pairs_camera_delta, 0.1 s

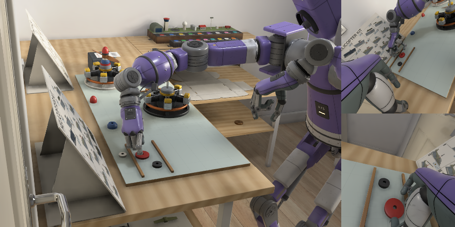R -89 112 1258, 15 89 42, 1 43 -91, 33, tips 16 14 109, 15 80 110, 6 44 75, -10 40 66. L 256 6 1105, -6 90 43, 98 13 -15, 18, tips 15 -25 125, 15 -70 126, 6 -44 74, -10 -40 66. Base. Camera 675, 6 -90 -43

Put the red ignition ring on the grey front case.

R: position x=+2 y=+13 z=+3 rotation rx=+0.4 ry=-0.1 rz=+0.2 grip=+1 thumb thumb_x=+0 thumb_y=+0 thumb_z=+0 index index_x=+0 index_y=+0 index_z=+0 middle middle_x=+0 middle_y=+0 middle_z=+0 ring ring_x=+0 ring_y=-1 ring_z=-1 | L: position x=+0 y=+0 z=+0 grip=-1 thumb thumb_x=+0 thumb_y=+0 thumb_z=+0 index index_x=+0 index_y=+1 index_z=+0 middle middle_x=+0 middle_y=+1 middle_z=-1 ring ring_x=+0 ring_y=+0 ring_z=-1 | base forward=+0 left=+0 turn_left=+0.0
